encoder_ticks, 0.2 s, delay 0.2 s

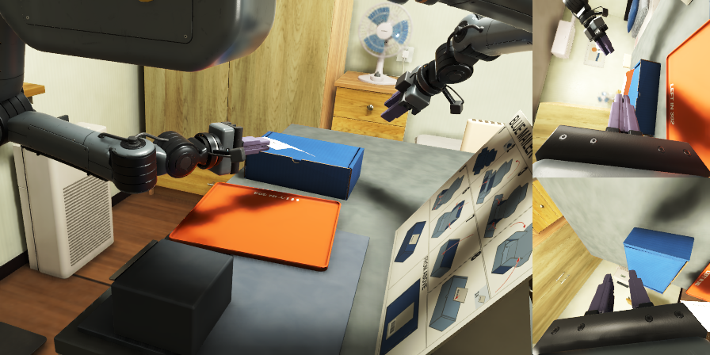R joints 60 67 -72 95 -37 7 15, 593 -298 1142, 50 54 -67, -81 4 -58, 28. L joints 7 26 -90 113 58 -9 97, 333 -62 1090, 86 -51 -7, -7 2 -100, 0. Torso joints 617. Base. Camera -555 -349 1403, 88 27 -38, 32 -94 7
2730,2810,1225,3131,1628,2130,2216,28,2132,2342,1028,3331,2709,1949,3155,0,617,0,0,2048

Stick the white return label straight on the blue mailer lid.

2730,2810,1225,3131,1628,2131,2216,28,2170,2157,1142,3135,2758,1881,3162,0,617,0,0,2048
